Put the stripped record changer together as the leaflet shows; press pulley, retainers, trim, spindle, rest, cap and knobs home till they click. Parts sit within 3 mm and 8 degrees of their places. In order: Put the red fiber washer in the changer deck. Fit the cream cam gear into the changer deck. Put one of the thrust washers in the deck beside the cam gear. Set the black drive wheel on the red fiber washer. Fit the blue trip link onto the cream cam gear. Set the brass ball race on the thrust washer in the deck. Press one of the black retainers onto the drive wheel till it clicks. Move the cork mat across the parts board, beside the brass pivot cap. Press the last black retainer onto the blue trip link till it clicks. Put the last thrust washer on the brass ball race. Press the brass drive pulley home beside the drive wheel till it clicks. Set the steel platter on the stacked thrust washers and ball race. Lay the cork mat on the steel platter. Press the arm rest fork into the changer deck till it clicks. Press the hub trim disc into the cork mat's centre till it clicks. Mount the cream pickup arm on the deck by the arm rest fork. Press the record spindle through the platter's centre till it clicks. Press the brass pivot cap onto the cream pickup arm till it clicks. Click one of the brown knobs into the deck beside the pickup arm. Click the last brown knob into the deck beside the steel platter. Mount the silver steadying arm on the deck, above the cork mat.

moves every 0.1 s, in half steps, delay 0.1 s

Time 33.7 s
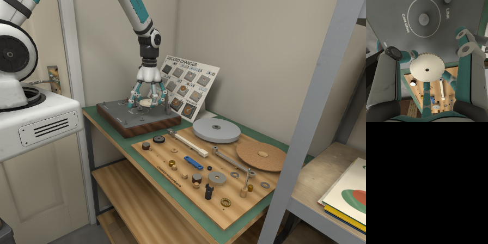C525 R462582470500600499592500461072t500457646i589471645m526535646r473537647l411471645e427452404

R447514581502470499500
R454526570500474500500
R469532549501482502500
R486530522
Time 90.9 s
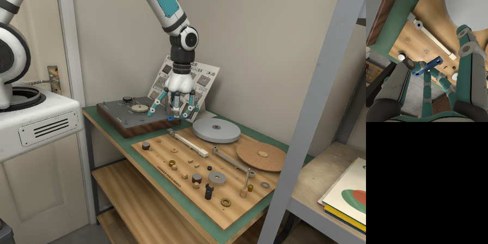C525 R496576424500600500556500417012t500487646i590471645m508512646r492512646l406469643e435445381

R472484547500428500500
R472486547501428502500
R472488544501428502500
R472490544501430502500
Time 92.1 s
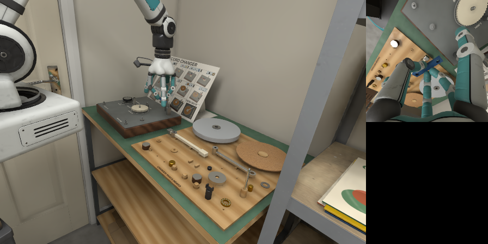C525 R478571455500600500581500559012t500486646i589471645m508512646r492512646l406469643e428446391

R472494544501428502500
R474494546502428499500
R472496544502428499500
R472496544500428500500
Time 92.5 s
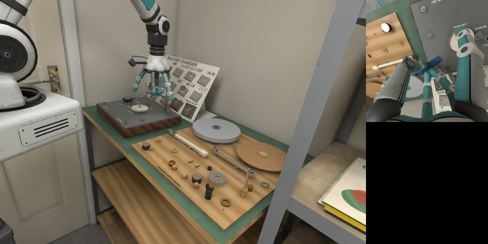C525 R472570465500600500539500592012t500486646i589471645m508512646r492512646l406469643e427447396

R472496544501428502500r499491496
R474498546501428502500
R474498546500430500500
R474496546502430499500
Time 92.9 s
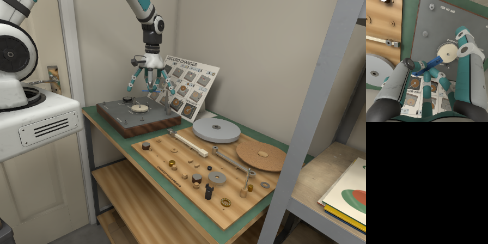C525 R466570475500600500487500599012t500486646i589471645m508512646r492512646l406469643e426450401

R472496544502428499500
R474498543500428500500
R472500544500428500500
R474512546501428502500
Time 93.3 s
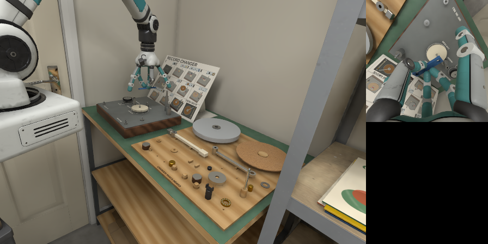C525 R460570485500600500438500579012t500486646i589471645m508512646r492512646l406469643e424453406

R474536543501430502500
R478560535500444500500m501490495r498491496
R488576521502464499500
R494570509503482500500
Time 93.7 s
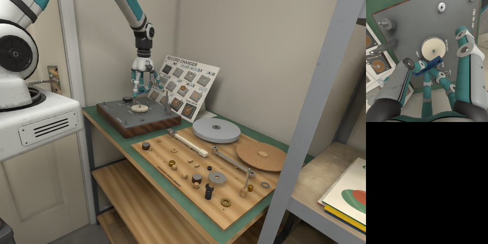C525 R455582493500600500412500547013t500486646i589471645m508512646r491512646l406469643e425460416

R499550498
R500528497
R500512497
R500504497
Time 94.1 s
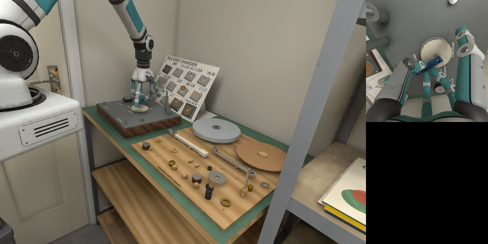C525 R455589494500600500411500545013t500486646i589471645m509512646r491512646l406469643e426463419

hold
hold
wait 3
R502496496
hold
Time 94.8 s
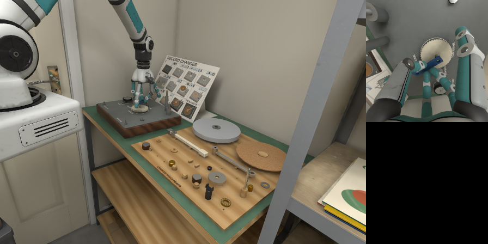C525 R455590493500600500411500545013t500486646i589471645m508512646r491512646l406469643e426463419

R502498496
hold
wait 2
R500500497500502500500m499490495r501491496
R502504499500506500500
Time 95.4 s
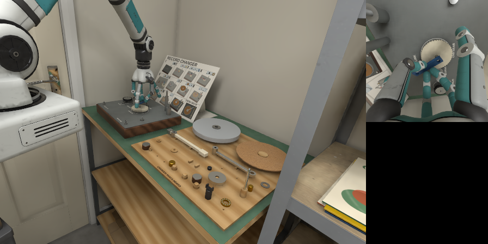C525 R455590493500600500411500545013t500486646i589471645m508512646r491512646l406469643e427463419

R502508499
R500508497
R500508497
R500508497
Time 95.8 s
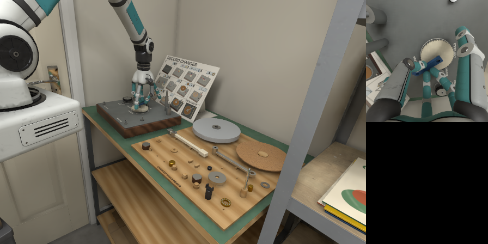C525 R455592494500600500412500547013t500486646i589471645m509511646r491512646l406469643e427464420

R500510497
R500494497
Rt500509494m495494495r506493495
hold
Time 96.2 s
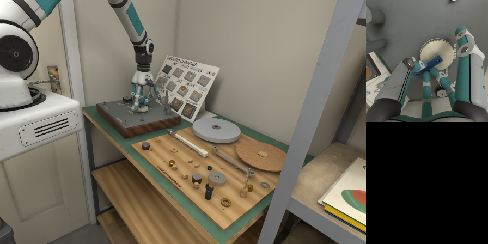C525 R455592493500600500412500547013t500487645i589471645m509512646r491513646l406469643e427464420

hold
Rt500506497m496491495r504491495
hold
R499500498
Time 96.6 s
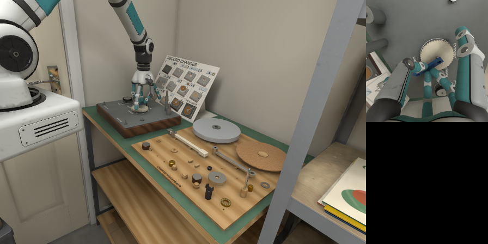C525 R455592494500600500412500547012t500488644i589471645m508513646r493513646l406469643e427464420

R497500500
R496500498
R498500494m497490495r502490495
R501498492
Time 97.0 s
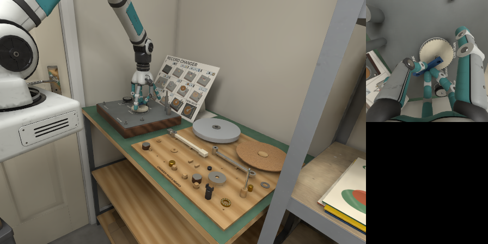C525 R455592494500600500412500547012t500488644i589471645m507513646r493513646l406469643e427464420

R504498492
R505500494
R508498497
R507498500t500507496m497493495r504492495
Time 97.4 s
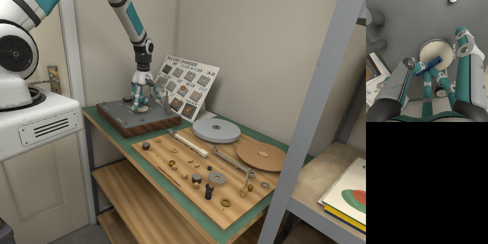C525 R455592493500600500412500547012t500488644i589471645m507513646r493513646l406469643e427464420

R507498503
R502498503
R500498503
R497498502
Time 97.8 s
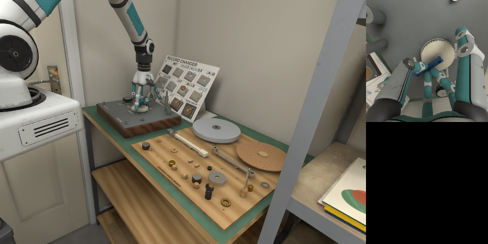C525 R456592494500600500412500547012t500489644i589471645m508513646r493514646l406469643e427465420

R494498499
R497498495
R500498493
R503498493
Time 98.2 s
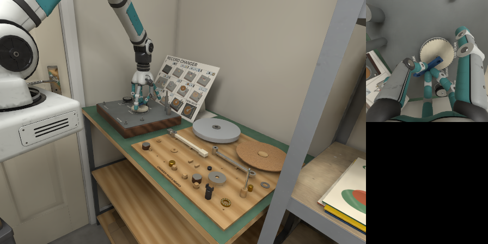C525 R455592494500600500412500547012t500489644i589471645m508513646r493514646l406469643e427465420

hold
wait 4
R500500497
R500502497
R500504497
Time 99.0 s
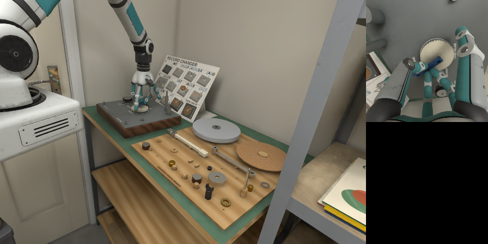C525 R455593493500600500412500547012t500489644i589471645m508513646r493514646l406469643e427465420

R500506497
R500506497
R500498497
hold
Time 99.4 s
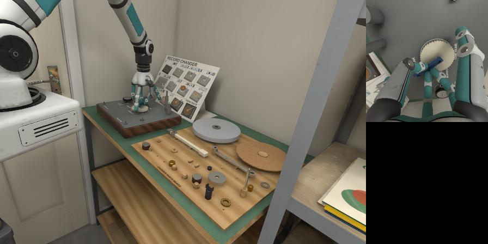C525 R455593493500600500412500547011t500490643i589471645m508513646r494514646l406469643e427465420

hold
hold
Rt500505498m495493496r502490495
hold
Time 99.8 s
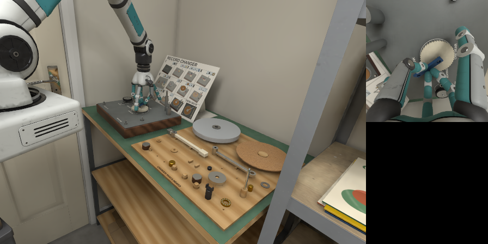C525 R455593493500600500412500547012t500490643i589471645m508513646r494514646l406469643e427465420

hold
hold
hold
R500502497
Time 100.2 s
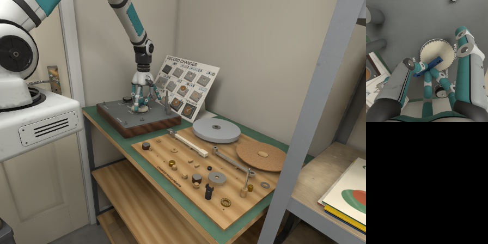C525 R455593493500600500412500547012t500489644i589471645m507513646r493514646l406469643e427465420

R500506497
hold
hold
hold
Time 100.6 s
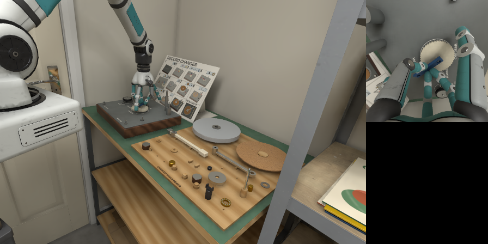C525 R455593493500600500412500547011t500489644i589471645m507513646r493514646l406469643e427465420

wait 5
R496504498
R494502499
R495502496
R495502493
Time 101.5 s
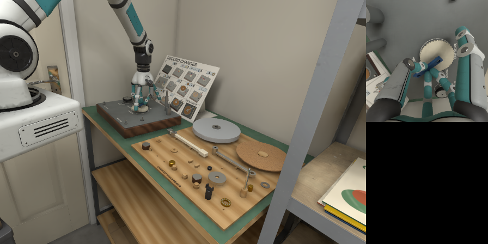C525 R455593493500600500412500547011t500489644i589471645m507513646r493514646l406469643e427465420

R500502493
R503502490
R504502492
R507502495
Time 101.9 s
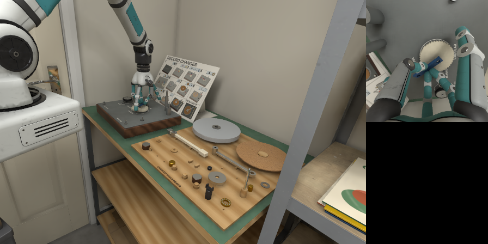C525 R455593493500600501412500547011t500489644i589471645m506513646r493514646l406469643e427465420

R504502499t500506497m498493496
R504502502
R500502503m497492495r503491495
R497502502
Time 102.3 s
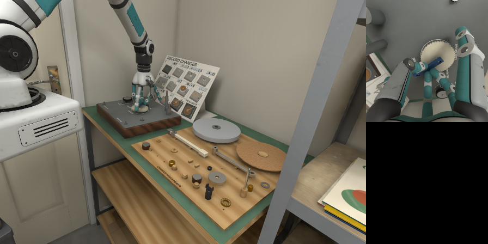C525 R456593493500600500412500547011t500489644i589471645m507513646r493513646l406469643e427465420

R494502502
R493502500
R496502498500500500500
R499502496m497494496r502493496
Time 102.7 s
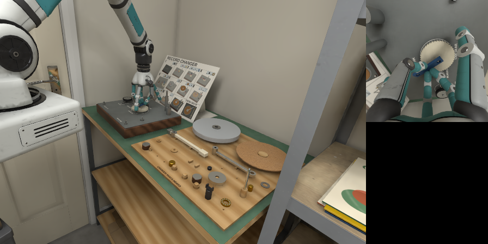C525 R455593493500600500412500547011t500488644i589471645m507513646r493513646l406469643e427465420

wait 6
R499504498
hold
hold
R500498497
